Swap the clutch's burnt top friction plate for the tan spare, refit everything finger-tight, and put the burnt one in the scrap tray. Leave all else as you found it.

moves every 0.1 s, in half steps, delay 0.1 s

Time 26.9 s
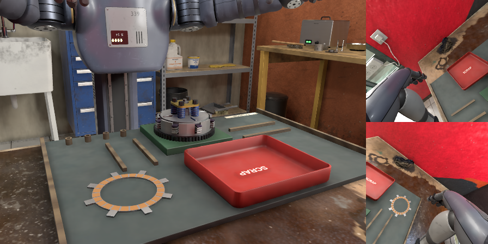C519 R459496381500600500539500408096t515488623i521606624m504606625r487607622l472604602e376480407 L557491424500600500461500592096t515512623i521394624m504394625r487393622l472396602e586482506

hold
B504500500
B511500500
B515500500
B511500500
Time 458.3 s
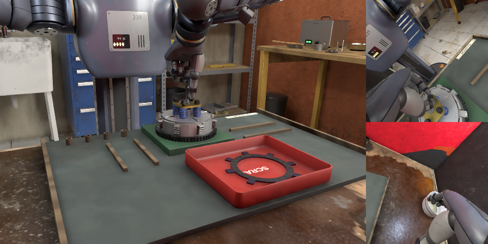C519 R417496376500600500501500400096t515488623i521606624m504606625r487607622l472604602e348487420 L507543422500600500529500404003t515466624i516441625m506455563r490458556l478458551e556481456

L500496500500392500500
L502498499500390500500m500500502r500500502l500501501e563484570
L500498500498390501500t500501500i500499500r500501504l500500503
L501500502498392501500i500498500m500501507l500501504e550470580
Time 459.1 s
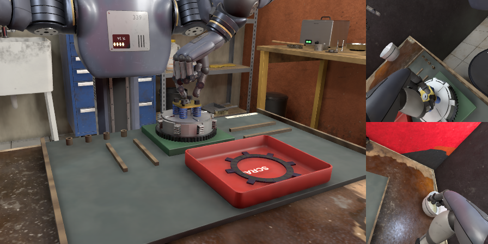C519 R417496376500600500501500400096t515488623i521606624m504606625r487607622l472604602e348487420 L507542422500600500593499536005t515467624i516439625m506457569r490459561l478459555e577470485

L498498501500452500500m500500502r500500502l501501503
L500500500500470500500m500500502r500500502e462442506
L500502500500474500500m500499502r500500502l500500502
L500500500500474500500r500500502
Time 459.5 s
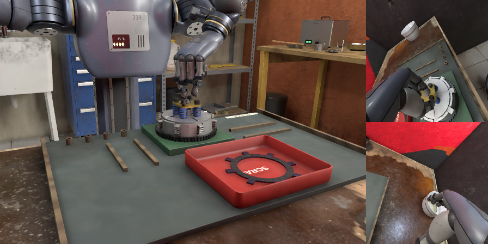C519 R417496376500600500501500400096t515488623i521606624m504606625r487607622l472604602e348487420 L507542422500600500574500567005t515468624i516438625m506458573r490459563l479461558e570454489

L501500502499474498500r500500502e451446500
L501500502499474498500e457458499
L500500500500472500500e472474500
L500500500500472500500e483484500
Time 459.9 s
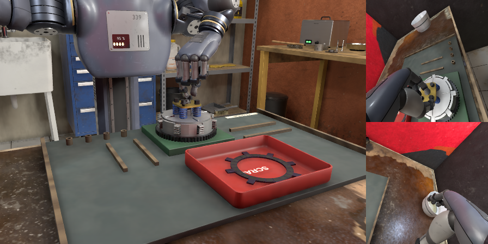C519 R416496376500600500501500400096t515488623i521606624m504606625r487607622l472604602e348487420 L507542422501600500560499580005t515468624i516439625m506457574r490459566l478461560e560443489

L500500500500470500500e491492499
L500500500500470500500
L499498498500468500500
L502498499501468502500e531532497
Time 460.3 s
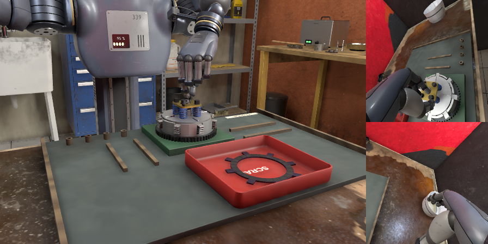C519 R416496376500600500501500400096t515488623i521606624m504606625r487607622l472604602e348487420 L507542422501600500540499591005t515468624i516439625m506457574r490459566l478461560e559442489

L502500499498470501500e532536494
L500500500500470500500e524530489
L500500500500454500500e510526477
L500500500500426500500
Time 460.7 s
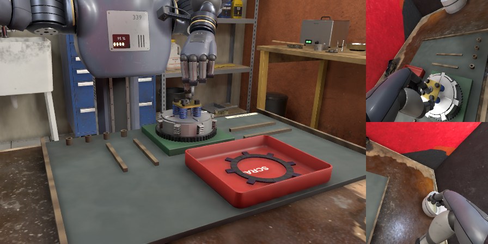C519 R417496376500600500501500400096t515488623i521606624m504606625r487607622l472604602e348487420 L507542422500600500521500598005t515468624i516439625m506457574r490459566l478461560e565449488

L500500500500406500500
L499500498500396500500e415476434
L500502500500390500500
L500502500500390500500e431512430
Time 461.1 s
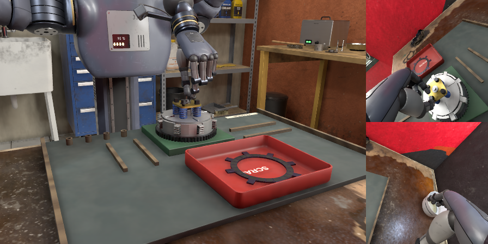C519 R417496376500600500501500400096t515488623i521606624m504606625r487607622l472604602e348487420 L507542422499600500447500585005t515468624i516439625m506456574r490459566l478461560e555448477

L500504500502390499500e468560422
L501506502502390499500e479570429
L501506502502390499500t499496500i500504500
L499504503502392499500t500496500
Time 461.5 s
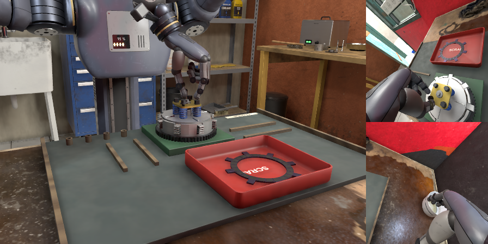C519 R417496376500600500501500400096t515488623i521606624m504606625r487607622l472604602e348487420 L507543422499600499402499517005t515468624i516439625m506456574r490459566l478461560e546457461

L499502503502408499500t500501500i500505500
L500502500500450500500i500505500
L502502499t501497499i501504499
Lt501490498i502509497m500500497r500500498l501499498
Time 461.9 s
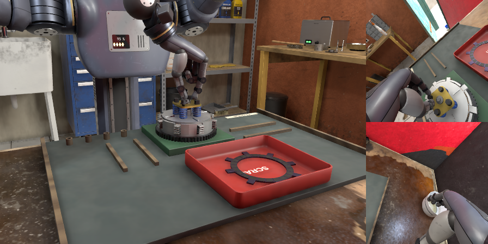C519 R417496376500600500501500400096t515488623i521606624m504606625r487607622l472604602e348487420 L507543422500600500406500465003t515468624i516443626m506456574r490459566l478461560e540462455

Lt501484495i502513494r500500497
L500500500500518500500t501486496m500500497l501500497
L502500499500560500500i502513495m500500497r500500497l501500497e512484515
L502500499500596500500m500500497r500500497
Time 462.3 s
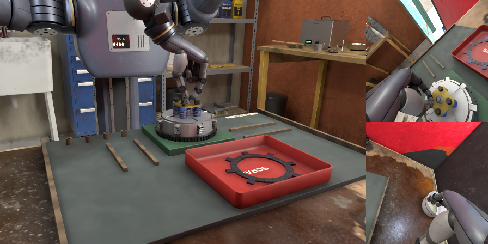C519 R416496376500600500501500400096t515488623i521606624m504606625r487607622l472604602e348487420 L507543422500600500405500470000t515464624i516444625m507456571r490459563l479460558e541462455

L500500500500608500500m500500497l500500498
L500500500500608500500m500500497r500500497l500500498e552484542
L500500500500608500500
L500500500500608500500m500500497r500499497l500499498e577502561
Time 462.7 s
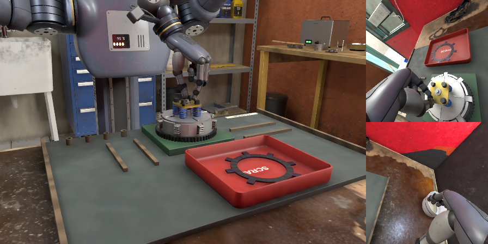C519 R417496376500600500501500400096t515488623i521606624m504606625r487607622l472604602e348487420 L507543422500600500416500554000t515464624i516444625m507456567r490460560l479461554e549458463

L500500500500608500500
L500500500500608500500m500500497r500499498l500499498e586524574
L502500499501606502500
L503500501501598502500e564526572
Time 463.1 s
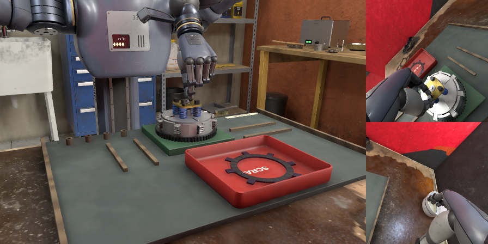C519 R417496376500600500501500400096t515488623i521606624m504606625r487607622l472604602e348487420 L507543422500600501483499599000t515464624i516444625m507456564r490459557l479459552e567460477

L503500501500582500500t501487496m500499498r499499499l500499499e533504554
L500500500500568500500e515494533
L502500499501562502500
L502500499501560502500e520526514
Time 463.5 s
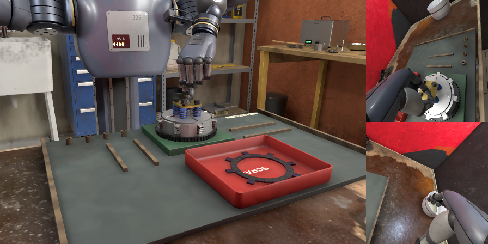C519 R416496376500600500501500400096t515488623i521606624m504606625r487607622l472604602e348487420 L506543422501600501542499591000t516464624i516444625m507455562r490458556l478458551e575462488

L502500499501558502500e532558505
L501500497500558500500e535580497
L502500499498560501500e529590491
L500500500500570500500e520602480
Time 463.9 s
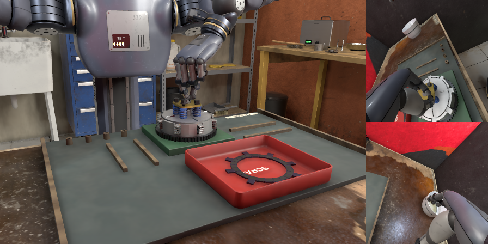C519 R417496376500600500501500400096t515488623i521606624m504606625r487607622l472604602e348487420 L507543422501600501574499568000t516464624i516444625m507455562r490458556l478458551e581473490

L502500499500584500500e505604464
L502502499500594500500
L502502499500602500500
L500500500500610500500
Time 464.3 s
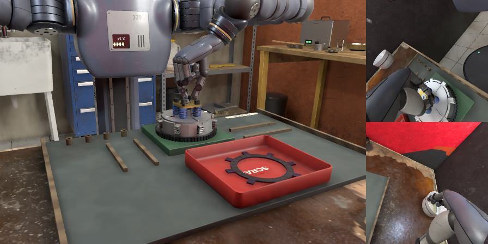C519 R417496376500600500501500400096t515488623i521606624m504606625r487607622l472604602e348487420 L507543422500600500600500504000t516463624i516443625m507455562r490458556l478458551e582493482

L500500500501612497500
L500502500501610497500e433494419
L500500500499610498500
L500500500499610498500e430484435
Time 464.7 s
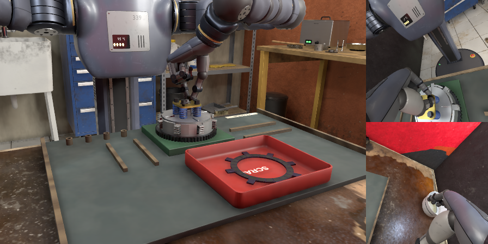C519 R417496376500600500501500400096t515488623i521606624m504606625r487607622l472604602e348487420 L507543423499600500570500429000t516463624i516444625m507455562r490458556l478458551e571497466

L499502498500610496500e427452444
L499500498499610496500t499487496r500499500e428422457
L500500500499610496500e435426469
L502500499t499494498i501507498e458446486
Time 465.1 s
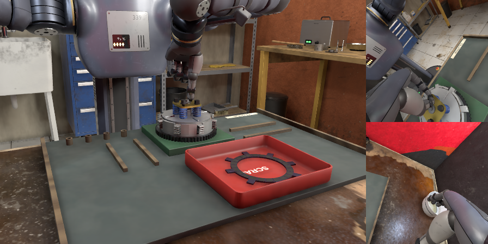C519 R417496376500600500501500400096t515488623i521606624m504606625r487607622l472604602e348487420 L507543423498600500495499400000t516463624i516444625m507455562r490458556l478458551e556488454

L502498499501474497500t500500499i500499500r500501500e500476506
L500496500499412498500t500501500i500498500r500501500
L500496500499392498500t500502500i499497500e550498535
L502496499499390498500t501502500
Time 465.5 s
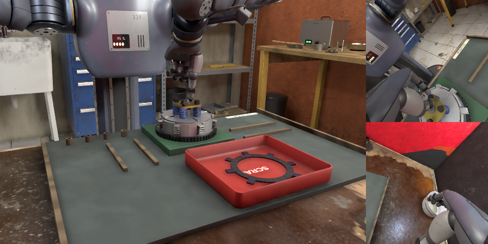C519 R417496376500600500501500400096t515488623i521606624m504606625r487607622l472604602e348487420 L507543422500600500520500402002t515465624i516442626m507455562r490458556l478458551e555482455

L500494500500390500500t501502500e566490561
L500496500500390500500t500501500i500499500
L502498499500392500500m500500502r500502502l500501501e560480573
L503500501498392501500t499501500i500498500m500501507r500501506l501502505
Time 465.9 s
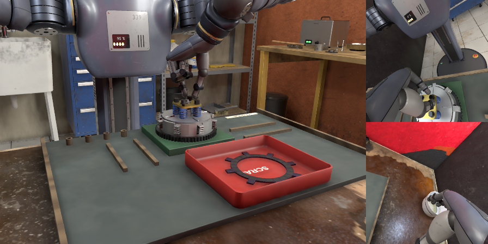C519 R417496376500600500501500400096t515488623i521606624m504606625r487607622l472604602e348487420 L506542422500600500586500450005t516467624i516440626m507455562r490458556l478458551e569480467

L501500502497390499500m500501505r500500505l500501504e544462582
L500500500500392500500m500501507r500500504l500501503e523444572
L500498500498398501500m499499504r500500502l501502503
L500498500498412501500m499499504r500500502l501502503e476408543
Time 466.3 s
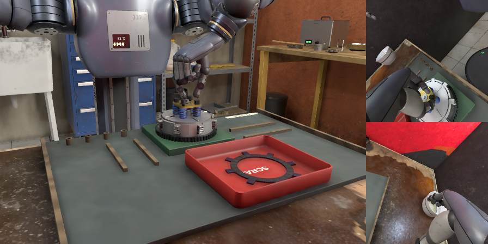C519 R417496376500600500501500400096t515488623i521606624m504606625r487607622l472604602e348487420 L507542422500600501596499529006t515468624i516438626m507456569r490459562l478460555e577472483

L499498503498442501500m500500502r500500502
L500500500499464498500m500500502r500500502
L500502500500472500500r500500502l500499501
L500500500500474500500m500500502r500500502
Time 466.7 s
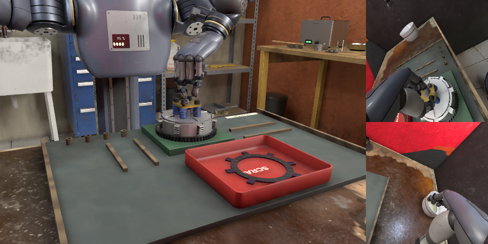C519 R416496376500600500501500400096t515488623i521606624m504606625r487607622l472604602e348487420 L507542422500600500576500565006t515468624i516438626m506456573r490460564l479462558e571455489

L500498500500474500500l500499501
L502498499499474498500m500501501e452452499
L502500499499474498500e468470499
L501502502500472500500e478482500
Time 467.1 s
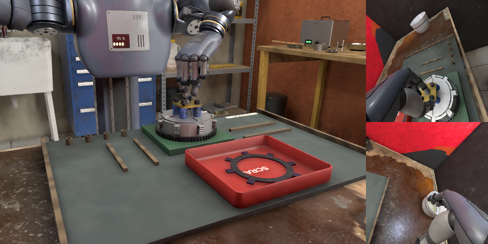C519 R416496376500600500501500400096t515488623i521606624m504606625r487607622l472604602e348487420 L507542422501600500561500579006t515468624i516438626m506456574r490459566l478461559e561444489

L501500502501470502500e485488499
L498500501501470502500
L499498498500470500500e521522498
L501500497500468500500e535534497
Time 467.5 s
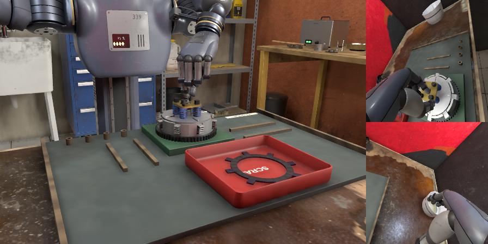C519 R417496376500600500501500400096t515488623i521606624m504606625r487607622l472604602e348487420 L507542422500600500545500589006t515468624i516438626m506457574r490459566l478461559e558442489

L502500499500468500500e529534493
L500500500500468500500e524530491
L500500500500462500500e518530485
L500500500500438500500
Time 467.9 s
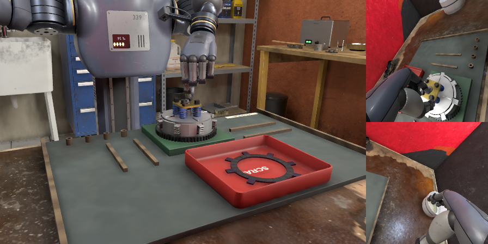C519 R417496376500600500501500400096t515488623i521606624m504606625r487607622l472604602e348487420 L507542422500600500519500598006t515468624i516438626m506457574r490459566l478461559e565449488

L500500500500414500500
L499500498499400498500
L499500498500392500500e410476432
L500502500500390500500e416494431
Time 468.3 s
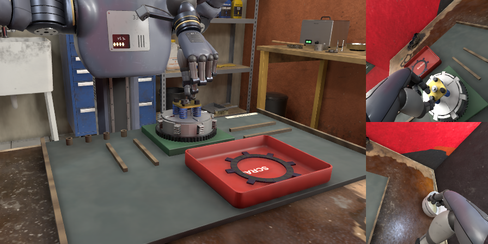C519 R417496376500600500501500400096t515488623i521606624m504606625r487607622l472604602e348487420 L507542422499600500454500589006t515468624i516438626m506457574r490459566l478461559e558449478

L501502502502390499500e451538427
L501506502502390499500e463550431
L501506502502390499500t500497500i500504500
L499504503502392499500t499496500i500505500
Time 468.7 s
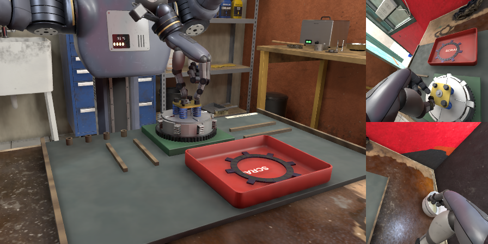C519 R417496376500600500501500400096t515488623i521606624m504606625r487607622l472604602e348487420 L507543422499600500403500525006t515468624i516438626m506457574r490459566l478461559e545454463

L498504501500398500500t499500500i501506500
L500504500500434500500t500502500i501506500
L502502499500476500500t501497499i501504498
L500500500500496500500t501491498i501509497m500500498r500500498l501500499
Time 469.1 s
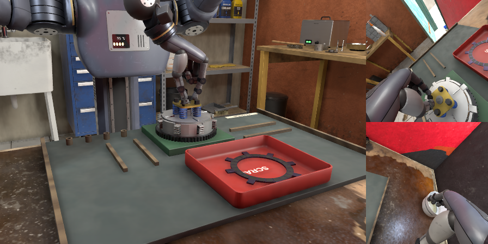C519 R417496376500600500501500400096t515488623i521606624m504606625r487607622l472604602e348487420 L507543422500600500406500466003t515468624i516443626m506457574r490459566l478461559e539459456

L498500501t501485496i502513494m500500497r500500497l501500497
L498500501500506500500m500500497
L500500500500542500500t501487496i503514494m500500497r500500497e505484513
L502500499500584500500m500500497r500500497l501500498
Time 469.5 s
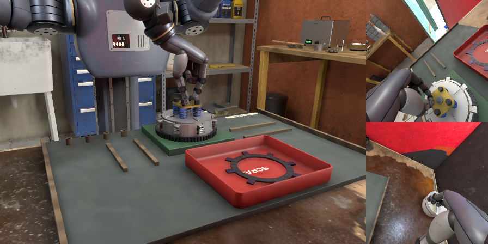C519 R416496376500600500501500400096t515488623i521606624m504606625r487607622l472604602e348487420 L507544422500600500406500467000t515464624i516444625m506457572r490460563l479461557e538459456

L500498500500606500500m500500497l501499498
L500500500500610500500i501513495m500500497r500500497l500499498e565502535
L500500500500608500500m500500497l500500498
L500500500500608500500
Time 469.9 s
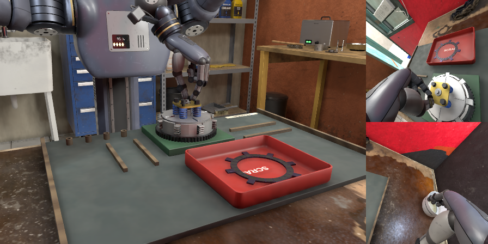C519 R416496376500600500501500400096t515488623i521606624m504606625r487607622l472604602e348487420 L507544422500600500412500547000t515464624i516445625m506456568r490460560l479460554e547457462

L500500500500608500500m500500497r500499497l500499498
L500500500500608500500e590522573
L503500501501606502500
L501500502501604502500m500499498r500499499l500499499e572526576
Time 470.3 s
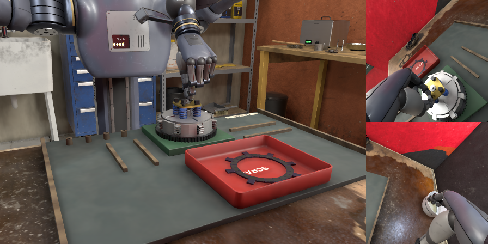C519 R417496376500600500501500400096t515488623i521606624m504606625r487607622l472604602e348487420 L507544422500600501475499597000t515464624i516444625m506456565r490459557l479459552e565460475

L503500501500590500500
L503500501500574500500
L502500499501566502500r499499499
L502500499501562502500
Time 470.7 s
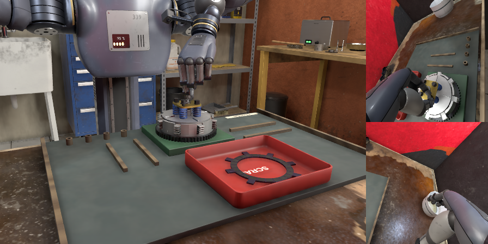C519 R416496376500600500501500400096t515488623i521606624m504606625r487607622l472604602e348487420 L506544422501600500539499592000t516464624i516444625m506455563r490458557l478458551e576465488

L502500499501560502500e520534507
L501500497501558502500e527568498
L501500497501560502500e529588493
L502500499501572502500e520602480
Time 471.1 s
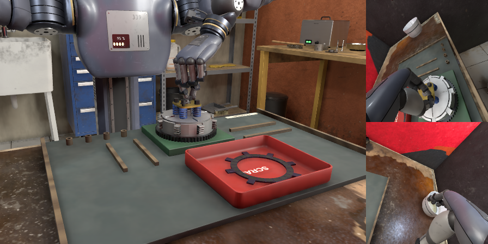C519 R416496376500600500501500400096t515488623i521606624m504606625r487607622l472604602e348487420 L506544422501600500576499565000t516464624i516444625m506455563r490457556l478458551e581473490

L502500499502584499500e508608465
L502500499502592499500
L502500499503602501500
L502500499503608501500
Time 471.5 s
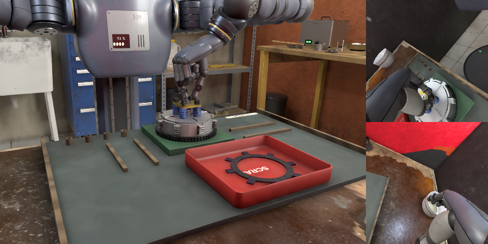C519 R417496376500600500501500400096t515488623i521606624m504606625r487607622l472604602e348487420 L507544422501600500600499506000t516464624i516444625m506455563r490457556l478458551e582493482

L502500499502610499500t499488496
L502500499500610500500e436496422
L499500498502610499500e432486428
L499500498501610497500e430484435
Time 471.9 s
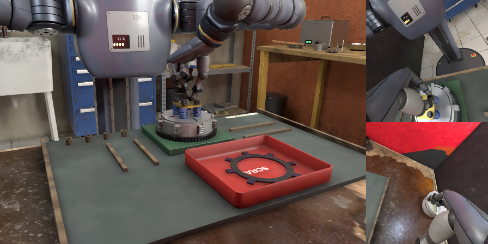C519 R417496376500600500501500400096t515488623i521606624m504606625r487607622l472604602e348487420 L507544423499600499571500430000t515464624i516444625m506455563r490457556l478458551e571497466

L499500498501610497500e429462443
L499500498501610497500e431428458
L499500498501610497500e434428467
L500498500501568497500t500493498i502508498e455444483
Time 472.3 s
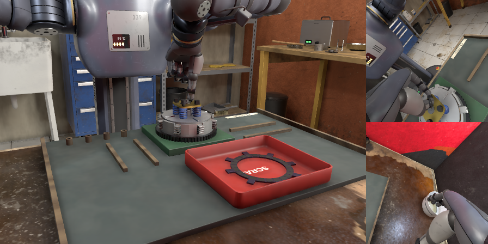C519 R417496376500600500501500400096t515488623i521606624m504606625r487607622l472604602e348487420 L507544422499600499496499400000t515464624i516444625m506455563r490457556l478458551e557488455

L500498500501480497500t500499500i500501500e495470504
L500496500499416498500t500501500i500499500
L500494500500394500500t500503500i499497500e550500535
L500496500500390500500t500503500
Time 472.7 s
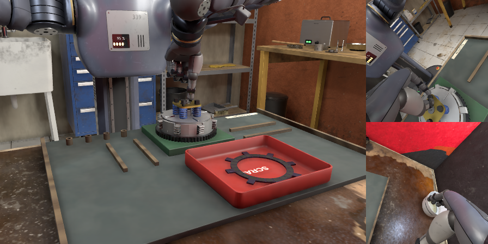C519 R417496376500600500501500400096t515488623i521606624m504606625r487607622l472604602e348487420 L507543422500600500518500402001t515465624i516442626m506455563r490457556l478458551e555482455

L500496500500390500500e565492559
L500496500500392500500t500501500i500499499
L500496500498392501500e559482572
L500498500498390501500i500498500m500500502r500501502l500501501
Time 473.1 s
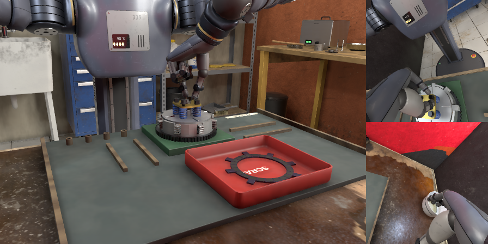C519 R417496376500600500501500400096t515488623i521606624m504606625r487607622l472604602e348487420 L507542422501600500585499447004t515467624i516440625m506455563r490457556l478458551e568481466

L500498500498390501500m500501505r500501504l500502504e543464578
L500500500498394501500m500501504l500501503e526446574
L501500502498398501500t500501500m500501507r500501506l501501505
L501500502499410503500m500500504l501501504e478410545
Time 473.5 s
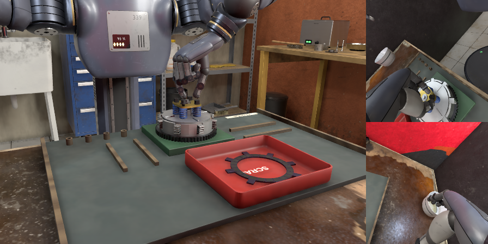C519 R417496376500600500501500400096t515488623i521606624m504606625r487607622l472604602e348487420 L507542422501600500599499517005t515467624i516438626m507456567r490459560l478460554e577472483

L498498501499438503500m500499504r500501505l501501504
L497498499500462500500m500500502r500500502
L499500498500472500500m500500502r500500502l500500502
L502500499500472500500m500500502
